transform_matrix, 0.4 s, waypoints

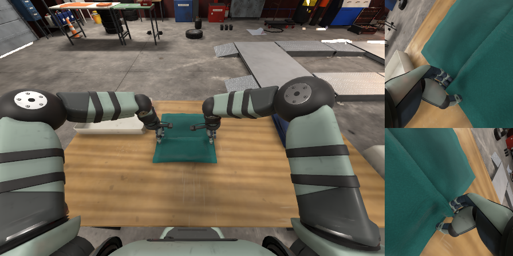R 513 -93 830, -38 -13 -91, 92 -6 -38, 34, tips 12 16 104, 17 63 105, 3 62 105, -11 62 103. L 516 158 831, -38 0 -93, -93 -1 38, 36, tips 13 -15 104, 18 -63 105, 3 -64 106, -11 -61 103. Base. Head 0 50. Camera 132 0 1378, 64 0 -77, 0 -100 0
right matrix: 0.003 0.923 -0.384 0.513 0.990 -0.057 -0.129 -0.093 -0.141 -0.380 -0.914 0.830; gripper: 0.034; thumb: 0.012 0.016 0.104; index: 0.017 0.063 0.105; middle: 0.003 0.062 0.105; ring: -0.011 0.062 0.103
left matrix: 0.015 -0.926 -0.377 0.516 -1.000 -0.014 -0.003 0.158 -0.003 0.377 -0.926 0.831; gripper: 0.036; thumb: 0.013 -0.015 0.104; index: 0.018 -0.063 0.105; middle: 0.003 -0.064 0.106; ring: -0.011 -0.061 0.103
base: 0.000 0.000 0.000
head: -0.002 0.871

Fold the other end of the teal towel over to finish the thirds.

right matrix: 0.001 1.000 0.010 0.589 1.000 -0.001 0.008 -0.089 0.008 0.010 -1.000 0.841; gripper: 0.039; thumb: 0.012 0.013 0.104; index: 0.017 0.065 0.105; middle: 0.004 0.065 0.105; ring: -0.011 0.065 0.103
left matrix: 0.014 -1.000 0.017 0.592 -1.000 -0.014 0.001 0.165 -0.001 -0.017 -1.000 0.843; gripper: 0.038; thumb: 0.013 -0.013 0.104; index: 0.018 -0.064 0.105; middle: 0.004 -0.065 0.106; ring: -0.010 -0.065 0.102
head: -0.004 0.869
